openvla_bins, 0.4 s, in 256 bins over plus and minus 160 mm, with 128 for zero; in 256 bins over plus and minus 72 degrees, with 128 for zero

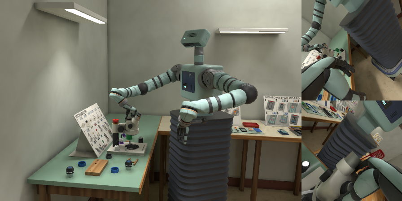R -121 130 1680, 3 98 18, 100 -1 -10, 49, tips 15 -4 105, 13 79 106, 5 38 53. L 156 198 1258, -2 98 17, 25 17 -95, 50, tips 13 -8 105, 20 -70 106, 5 -70 105. Base. Camera 631, 2 -98 -17

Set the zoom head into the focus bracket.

128 133 129 128 128 128 157 127 98 128 126 164 135 128 128 128 128 128 128 128 128 128 159 128 128 128 128 128 128 128 128 128 128 128 128
